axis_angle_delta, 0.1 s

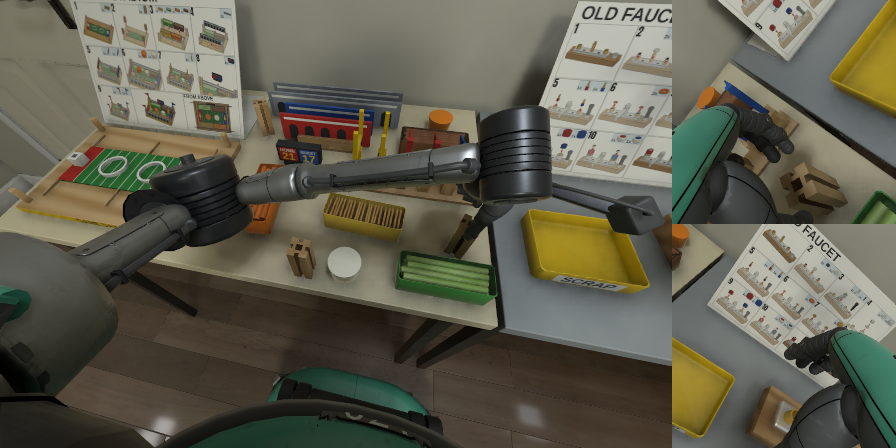R 402 -413 285, 0 0 -100, 100 2 0, 96, tips 15 -12 123, 21 106 124, 4 106 125, -13 107 122, -28 104 102. L 423 -132 105, -1 0 -100, -93 35 1, 53, tips 15 -13 124, 24 -80 126, 6 -80 125, -10 -40 66, -21 -39 60. Base. Head 13 48. Camera 139 17 461, 54 15 -83, 22 -97 -3

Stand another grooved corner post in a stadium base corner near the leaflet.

left position: 0.1 0.1 -2.1; rotation: -0.16 -0.13 0.98 0.2; gripper: 5.3; thumb: 0.0 0.0 0.0; middle: -0.1 0.0 0.1; ring: 0.0 0.0 0.1; little: 0.0 0.0 0.0
